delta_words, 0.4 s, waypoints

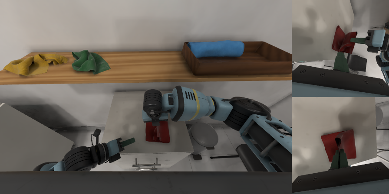R 57 487 242, 15 98 9, 99 -15 1, 2. L -65 480 148, 73 50 47, 57 -82 -1, 0. Base. Head 0 49. Camera 1323, 0 75 66, 100 0 0

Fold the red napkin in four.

R left 18 down 21 away 5 tipright 4 open 1 L up 1 open 1 B500500500 E500499
